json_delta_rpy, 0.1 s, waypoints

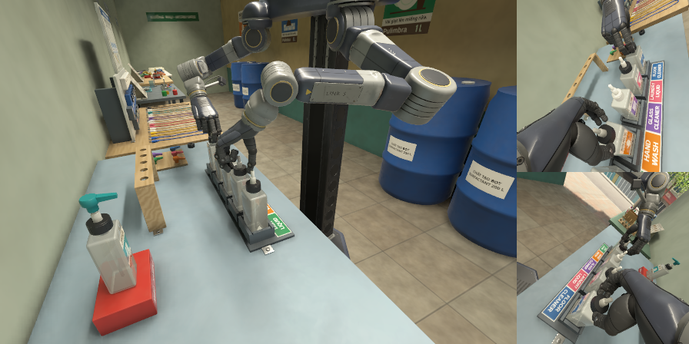R 401 -72 947, 0 -1 -100, 16 99 -1, 27, tips 15 25 124, 24 68 125, 6 67 125, -10 42 57, -22 42 51. L 467 188 948, 0 0 -100, -50 87 0, 40, tips 15 -19 124, 23 -74 125, 6 -75 125, -10 -40 66, -21 -39 59. Base. Camera 759 663 1222, -53 -71 -46, -79 62 -5

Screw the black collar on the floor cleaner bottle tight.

{"right": {"position": {"x": 0.1, "y": 0.5, "z": -0.2}, "rotation": {"roll": 0.3, "pitch": 0.4, "yaw": -23.2}, "grip": 0.12, "thumb": {"thumb_x": 1.5, "thumb_y": 8.7, "thumb_z": -1.9}, "index": {"index_x": -0.8, "index_y": -5.0, "index_z": -1.0}, "middle": {"middle_x": -0.1, "middle_y": -4.3, "middle_z": -1.1}, "ring": {"ring_x": 0.0, "ring_y": 1.5, "ring_z": -1.0}, "little": {"little_x": 0.5, "little_y": -0.4, "little_z": 0.0}}, "left": {"position": {"x": -0.2, "y": -0.4, "z": -0.6}, "rotation": {"roll": 0.0, "pitch": 0.1, "yaw": 6.6}, "grip": 0.33, "thumb": {"thumb_x": 0.0, "thumb_y": -4.4, "thumb_z": 0.0}, "index": {"index_x": 0.0, "index_y": 3.4, "index_z": 0.0}, "middle": {"middle_x": 0.0, "middle_y": 3.4, "middle_z": 0.0}, "ring": {"ring_x": 0.0, "ring_y": -0.2, "ring_z": -0.9}, "little": {"little_x": 0.3, "little_y": 0.0, "little_z": 0.0}}, "base": {"forward": 0.5, "left": -0.8, "turn_left": 0.0}}
